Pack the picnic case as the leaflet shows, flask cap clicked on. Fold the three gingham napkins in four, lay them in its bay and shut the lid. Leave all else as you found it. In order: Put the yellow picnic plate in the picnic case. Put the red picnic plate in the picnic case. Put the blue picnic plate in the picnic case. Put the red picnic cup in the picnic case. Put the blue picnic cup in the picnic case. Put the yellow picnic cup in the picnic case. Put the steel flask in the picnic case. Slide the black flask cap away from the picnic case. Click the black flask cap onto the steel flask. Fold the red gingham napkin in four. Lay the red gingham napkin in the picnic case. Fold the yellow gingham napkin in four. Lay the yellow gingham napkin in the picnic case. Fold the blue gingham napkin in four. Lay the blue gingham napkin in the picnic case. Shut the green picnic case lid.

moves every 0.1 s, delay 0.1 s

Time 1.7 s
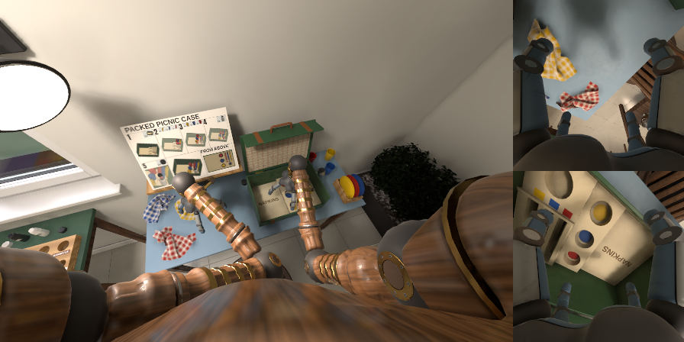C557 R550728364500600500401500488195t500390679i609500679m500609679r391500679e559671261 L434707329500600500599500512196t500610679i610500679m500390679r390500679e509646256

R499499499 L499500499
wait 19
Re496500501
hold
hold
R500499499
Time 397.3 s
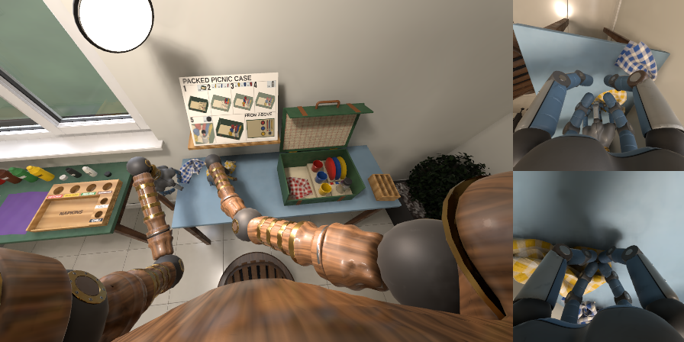C557 R446743386497599511410502457011t500482675i514500673m500513673r486499674e497642290 L391708364509597521412497548035t500528679i527500678m500473679r473500679e425668257

R502499499t500491504i516501507m500511504
Rt500492503i515501506m500508503
Ri514501506m500505503
Rt500499500i514501505m500504502
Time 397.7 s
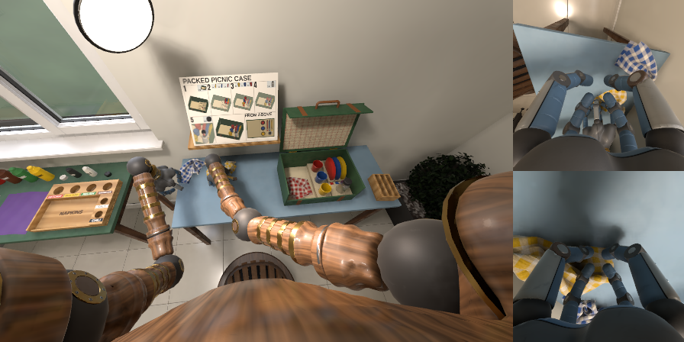C557 R446742387496599511410502457033t500473679i522500677m500526679r475500679e496642291 L391708364509597521412497548035t500528679i527500678m500473679r473500679e425668257

Ri514501505
Rt500502499i513501505m500502501
Ri513500506
Rt500504500i505500504m500497500r502500500
Rt500503498i499500500m500494497r504500498
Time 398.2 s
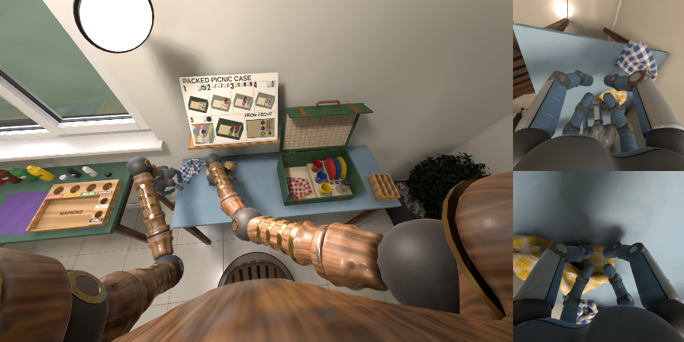C557 R446742387496599511410502457035t500473679i525500678m500528680r475500679e496642291 L391708364509597521412497548035t500528679i527500678m500473679r473500679e425668257

Rt500509496i490500495m500485493r513500494
R502502498t500502499i499500500m500496498r502500499
R501501499t500506498i494500498m500492497r507500497
R501500499t500508496i489500495m500488494r511500494
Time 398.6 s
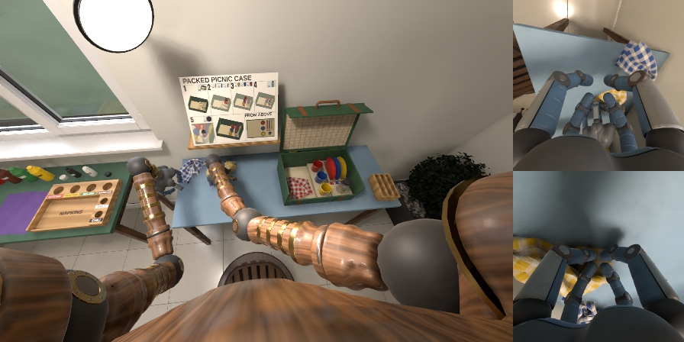C557 R446743386497599511410502457019t500479677i519500675m500518676r482500676e497642290 L391708364509597521412497548035t500528679i527500678m500473679r473500679e425668257

R501501499i489500494
Rt500504498i494500497m500494497r506500497
R501500499t500498502i500501501m501500501r500500501
R501502499t500496503i503501502m501503502r497500503
R501502500t500495503i504501503m501504503r496500503
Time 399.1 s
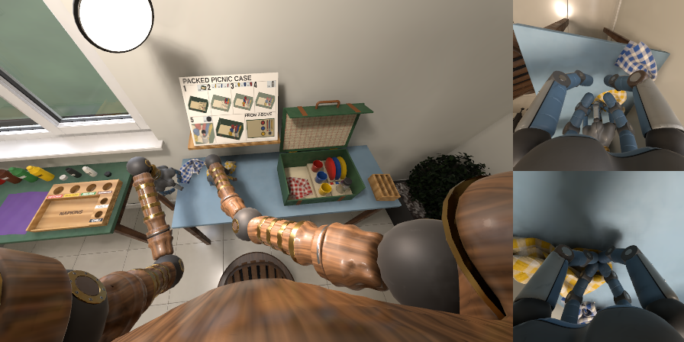C557 R446743386497599511410502457006t500486674i513499673m499512673r488500673e497642290 L391708364509597521412497548035t500528679i527500678m500473679r473500679e425668257

R502503500i505501504m501504503r495500503
R502503499t500497502i503501502m500502501r498500501
Rt500499501i502501501m500500501r501500499
R502503499t500501500i499501500m500497498r505500497
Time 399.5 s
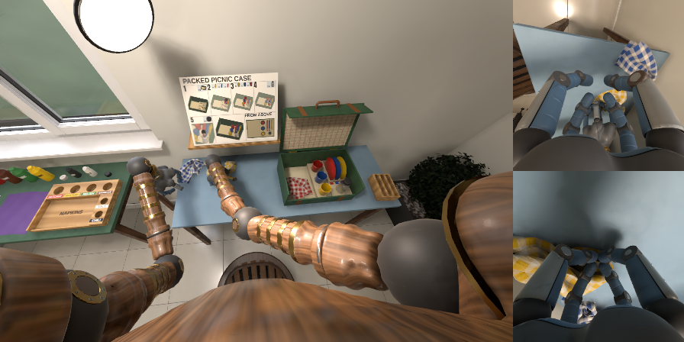C557 R446743387497599511410502457010t500484675i514499674m500514675r484500676e496642291 L391708364509597521412497548035t500528679i527500678m500473679r473500679e425668257

R502502499t500506497i491501495m500489493r513500492
Rt500513493i482501489m500480487r521500487
Rt500518488i474502481m501472479r527500480
R501502498t500517489i474502481m502472479r526500481
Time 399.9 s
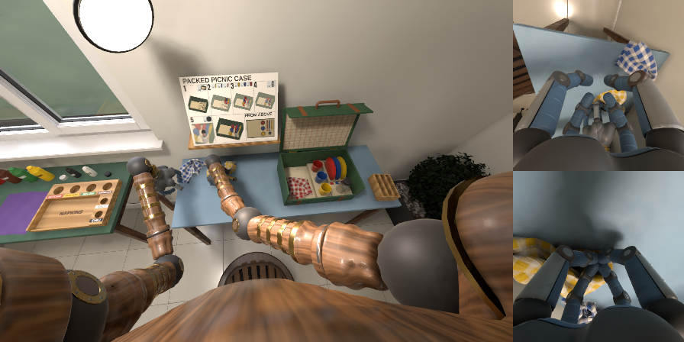C557 R446744386497599511410502457003t500489673i511498672m498511673r490500672e497642291 L391708364509597521412497548035t500528679i527500678m500473679r473500679e425668257

Ri475502482m502474480r524500482
Rt500514490i476502483m502475481r523500483
R502502499t500514491i477502484m502475482r522500484
Rm502476482
R501503498t500513492i478502485m502476483
Rt500516489i474502481m502472479r525500481
Rt500518487i472502478m502470476r528500478
Ri471502478m502469476
hold
R502502499
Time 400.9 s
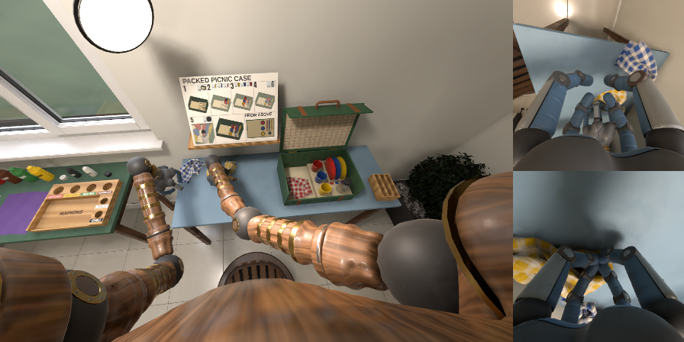C557 R446744387497599511410502457002t500490673i511498672m498511674r491500672e497642291 L391708364509597521412497548035t500528679i527500678m500473679r473500679e425668257

hold
R502503498i471502477m502469475
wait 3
R502500498 L502499499
R502498498 L503499499
R502494498 L504499499500499500500
R502489497t500517488i473502480m502472478r526500480 L505499499
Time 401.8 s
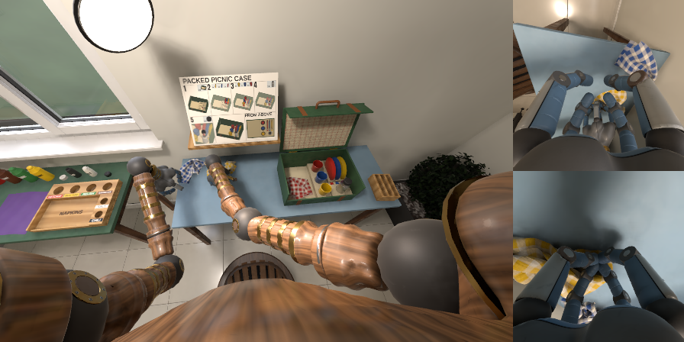C557 R446744386497599511410502457002t500490673i511498672m498511673r491500672e497642291 L391708364509597521412497548035t500528679i527500678m500473679r473500679e426668257

R502485497t500512493i480502487m502478485r519500487 L506500499500499500500
R502483497t500507496i487502492m502486491r512501493 L507500499500498500500
R503482496t500504498i491502495m502489494r508501496 L508500499
R503481494t500507496i488502493m501486491r511501493 L509500499500498499500
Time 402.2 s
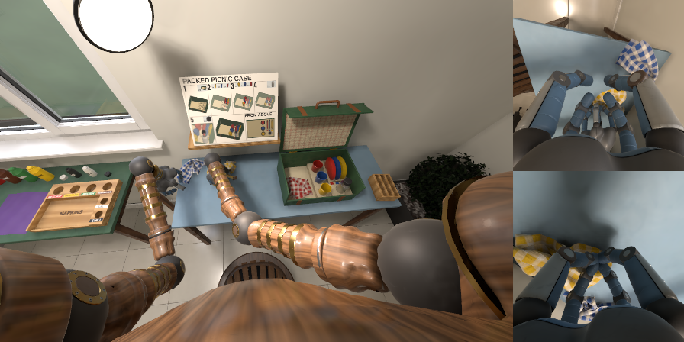C557 R446738385496599511410502457003t500489674i511498673m499511674r491499673e497644287 L393708364508597521411497546035t500528679i527500678m500473679r473500679e427669256

R505483492t500510494i483502490m501482488r516501490 L509500498500498499500
R506489492500501501500t500497504i510502505m501508504r495501505 L507500498
Rr495500506 L504499499500499500500
Rt500498504r496500505 L502499500
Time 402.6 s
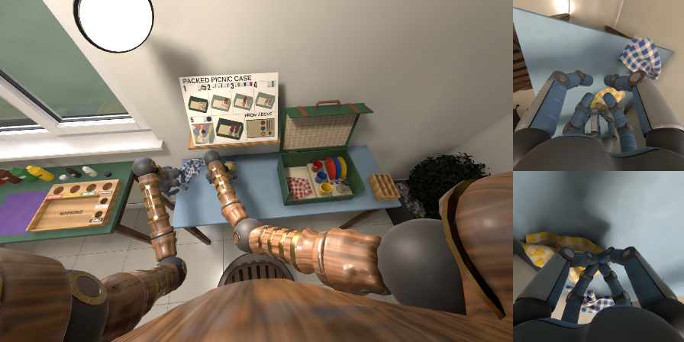C557 R448731383496599512409501457005t500488675i512498674m499513675r490500674e498647282 L396709364509597522410498544035t500528679i527500678m500473679r473500679e428669255

R500499500t500503501r501500502
Rt500505500i502500501r505500500
Rt500505500r506500500
Rt500505500r506500500
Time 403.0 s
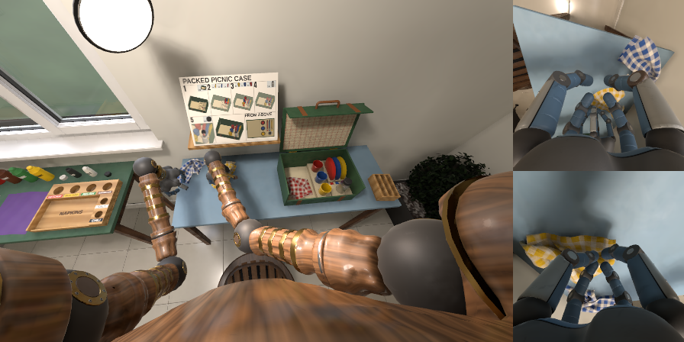C557 R448731382496599511409501458011t500488679i521500678m499519678r487500679e498647282 L396709364509597521410498543035t500528679i527500678m500473679r473500679e428669255

Rt500502499i498500500m501499500r504499498
Rt500504497i494500498m501495498r507499495
Rt500501499i493500500m500493500r501499498
Rt500498500i492500501m500494501r499498499
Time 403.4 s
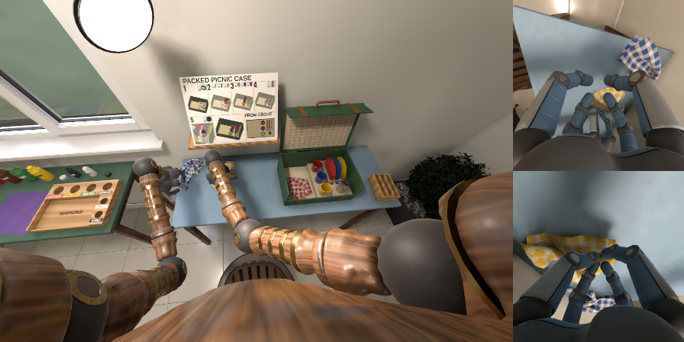C557 R448731382496599511409501458008t500490679i520500678m500518678r489502680e498647282 L396709364509597522410498543035t500528679i527500678m500473679r473500679e428669255

R501500499t500495500i497500501m500498501r497498499
R501501498499500499500t500494500i501500500m500502500r496499499
R500502497498500499500t500499500i499500500m500499500r500499500
R500503497498500499500t500495500i504500500m500505500r495500500
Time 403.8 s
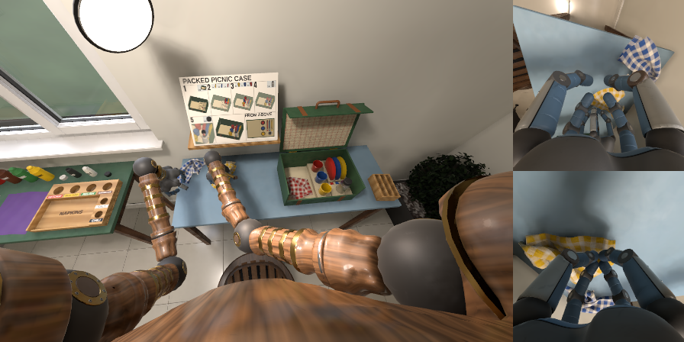C557 R448732382496599511409501458008t500486679i514500679m500514679r486500679e498646282 L396709364509597522410498543035t500528679i527500678m500473679r473500679e428669255

R501504497497501498500i503500500m500503500r497500500
R501505497t500494500i506500500m500507500r493500500
R500505498498500499500t500491500i511500500m500510500r489500500
R500507497t500491500m500510500
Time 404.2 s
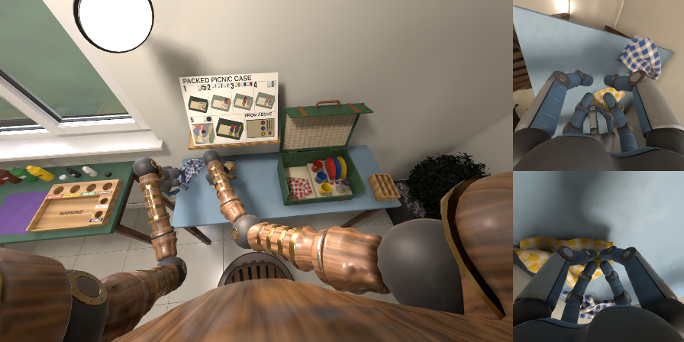C557 R448734381499600507409502459017t500481679i518500679m500518679r482500679e497644285 L396709364509597522410498543035t500528679i527500678m500473679r473500679e428669255

R500507498498500500500
R502508498
R501508499499500500500
R501507499
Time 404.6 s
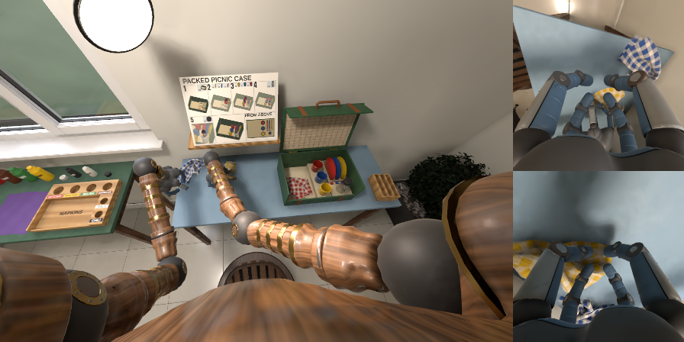C557 R447738381499600504409501458036t500472679i527500679m500527679r473500678e496643288 L396709364509597522410498543035t500528679i527500678m500473679r473500679e428669255

R501505499
R501504499500500500500
R500503499
R500501499
